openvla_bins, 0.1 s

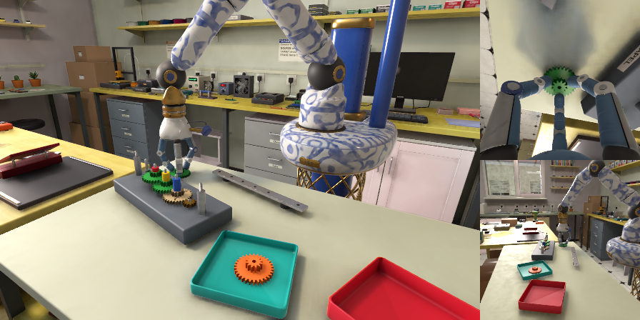R -175 22 794, 0 93 35, -70 25 -67, 29, tips 0 -24 145, 19 11 146, -20 10 146. Camera 327, 1 -93 -36

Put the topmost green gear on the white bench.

129 118 123 128 128 128 59 128 130 128 128 128 128 128 128 128
